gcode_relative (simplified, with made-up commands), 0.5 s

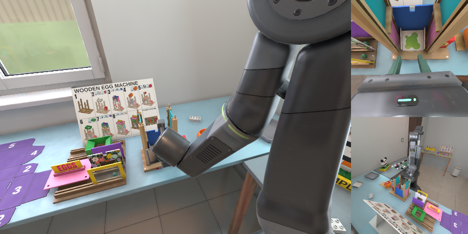R 454 185 847, 62 4 -78, 6 -100 0, 44. Base. Camera 21 242 1303, 81 -22 -54, -29 -96 -3

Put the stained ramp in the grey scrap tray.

G91 G1 X31.9 Y-8.8 Z-25.3 A0.1 B-1.1 C-2.8 S44.2
